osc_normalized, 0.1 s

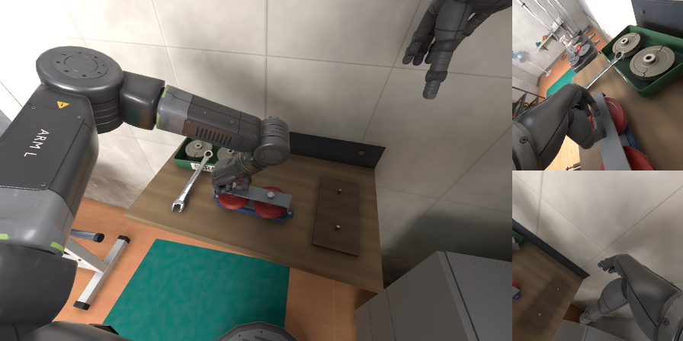R 473 -160 1264, 0 0 -100, 100 0 0, 96, tips 15 -12 123, 21 106 124, 4 106 125, -13 107 122, -28 104 102. L 426 159 942, 0 0 -100, -1 -100 0, 5, tips 18 -32 106, 18 -60 108, 6 -44 72, -10 -40 64, -22 -39 57. Base. Head 14 46. Camera 81 -2 1414, 66 18 -73, 24 -97 -2

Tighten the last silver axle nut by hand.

[0.000, 0.000, 0.000, 0.000, 0.000, 0.000, -1.00, 0.000, 0.000, 0.000, 0.000, 0.000, 0.000, 0.000, 0.000, 0.000, 0.000, 0.000, 0.000, 0.000, 0.000, 0.000, 0.003, 0.003, -0.001, 0.000, 0.001, -0.290, 1.00, 0.000, -0.006, -0.002, 0.000, 0.012, -0.005, 0.000, 0.000, -0.007, 0.000, 0.000, -0.011, 0.000, 0.000, 0.000, 0.000, 0.000, 0.000, 0.000, 0.000]
